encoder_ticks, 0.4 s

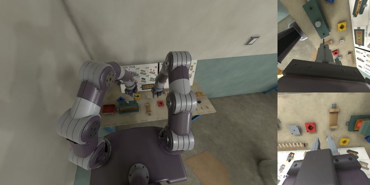R joints 6 43 7 110 1 20 166, 437 -226 172, 0 0 -100, -13 99 1, 30. L joints -27 25 26 91 10 36 -108, 424 -22 255, 0 -12 -99, 80 -60 7, 4. Torso joints 865. Camera 14 -11 890, 56 -8 -82, -14 -99 0
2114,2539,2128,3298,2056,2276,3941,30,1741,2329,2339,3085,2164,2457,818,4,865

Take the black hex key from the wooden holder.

2114,2539,2128,3297,2056,2277,3940,30,1704,2372,2342,3041,2061,2475,416,0,865
